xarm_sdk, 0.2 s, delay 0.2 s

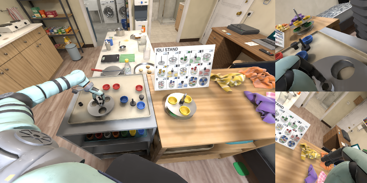R 393 -366 530, 0 0 -100, 100 0 0, 81, tips 13 -10 103, 18 89 104, 3 89 105. L 366 413 34, -32 -13 -94, -38 92 0, 8, tips 13 -24 104, 14 -54 105, 6 -36 60. Base. Head 22 45. Camera 99 30 578, 61 26 -74, 37 -93 -2
right.set_servo_cartesian([392.8, -365.8, 529.7, 180.0, 0.0, 90.0])
right.set_gripper_position(850)
right.move_thumb(12.6, -10.3, 103.3)
right.move_index(17.8, 89.0, 104.3)
right.move_middle(3.4, 89.5, 105.3)
left.set_servo_cartesian([366.3, 412.8, 34.0, 180.0, -20.1, -157.4])
left.set_gripper_position(84)
left.move_thumb(13.5, -24.5, 104.1)
left.move_index(13.9, -53.8, 105.0)
left.move_middle(5.5, -36.4, 59.6)
base.move(0.0, 0.0, 0.0)
head.move(21.7, 44.8)

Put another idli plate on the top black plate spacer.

right.set_servo_cartesian([392.9, -365.0, 530.0, 180.0, -0.1, 90.0])
left.set_servo_cartesian([374.6, 386.1, 79.6, 180.0, -20.1, -155.2])
left.set_gripper_position(0)
left.move_thumb(14.1, -31.1, 102.2)
left.move_index(14.0, -47.4, 103.2)
left.move_middle(5.5, -36.4, 56.0)
base.move(0.1, 0.0, 0.0)
